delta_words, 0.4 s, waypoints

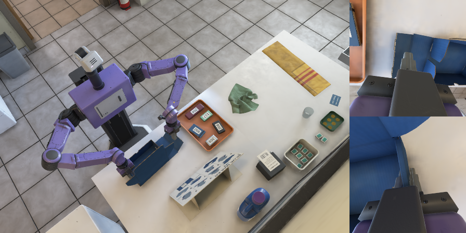R -383 1612 487, 33 87 -37, -74 -1 -68, 14. L -129 1547 720, 2 96 -29, -71 -18 -67, 0. Base. Camera 1637, -7 87 49, 100 8 0

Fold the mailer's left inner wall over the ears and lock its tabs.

R right 1 down 7 near 2 tipnear 1 close 2 L right 43 down 23 away 44 tipnear 26 ccw 6 tipleft 8 open 1 B500500500
